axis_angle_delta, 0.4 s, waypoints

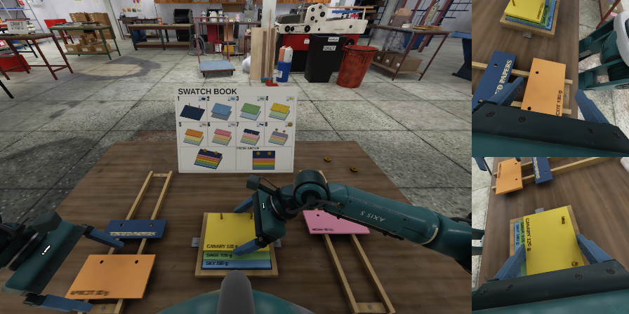R 358 -8 41, 0 67 -74, 100 0 0, 99. L 254 274 57, -3 -67 -74, -100 3 1, 102. Base. Head 0 39. Camera 114 0 477, 77 0 -64, 0 -100 0

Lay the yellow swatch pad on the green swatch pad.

right position: 0.0 0.0 0.0; rotation: -0.88 -0.46 -0.11 0.3; gripper: 11.0
left position: 0.1 0.0 -0.1
base: 0.0 0.0 0.0
